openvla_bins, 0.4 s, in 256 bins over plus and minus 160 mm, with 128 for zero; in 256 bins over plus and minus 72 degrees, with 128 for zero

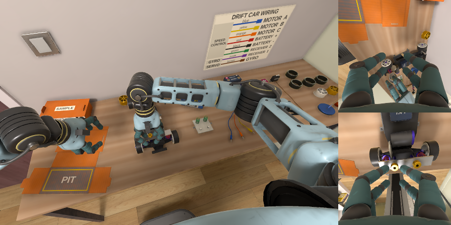R -69 94 577, 3 73 68, 98 -15 11, 21, tips 19 -18 131, 19 19 131, -19 18 131, -19 -18 131. L -246 76 512, 14 20 97, -5 -98 20, 36, tips 19 26 131, 19 -26 131, -19 -26 132, -19 26 131. Base. Head -17 53. Camera 656, 0 -60 -80

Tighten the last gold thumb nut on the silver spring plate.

135 125 132 128 90 78 15 128 132 128 128 126 128 128 125 128 128 131 128 128 128 128 128 128 128 83 128 128 128 128 128 128 128 128 128 128 128 128 128 128 128 128 128
